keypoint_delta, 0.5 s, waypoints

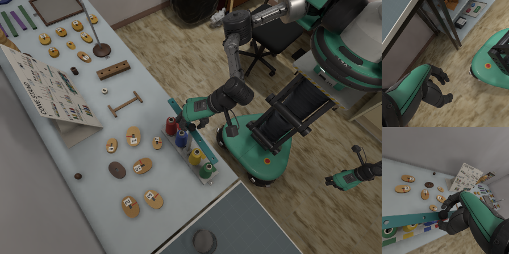R 52 643 290, 0 100 1, -100 0 0, 31, tips 15 24 124, 24 70 126, 7 70 125, -10 40 66, -22 39 58. L 763 982 193, 30 94 15, 86 -33 38, 30, tips 15 -24 124, 24 -69 125, 7 -69 126, -10 -40 66, -22 -39 59. Base. Camera 1698, 7 91 41, 100 -7 0

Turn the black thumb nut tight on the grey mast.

R499499501495501530505501468t500500500i499501500m500500500r500500500l500500501 L500500501504498501496501497t500500500i500500500m500500500r500500500l500500500 B500500500
